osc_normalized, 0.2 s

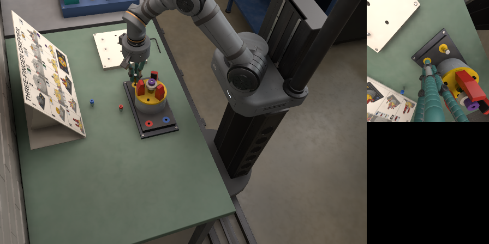R 424 -146 73, 0 0 -100, -100 -3 0, 13. Base. Camera 680 738 1138, -29 -49 -82, -93 33 12

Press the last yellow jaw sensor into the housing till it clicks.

[0.001, -0.001, -0.013, 0.000, 0.000, 0.000, 0.88, 0.000, 0.000, 0.000]
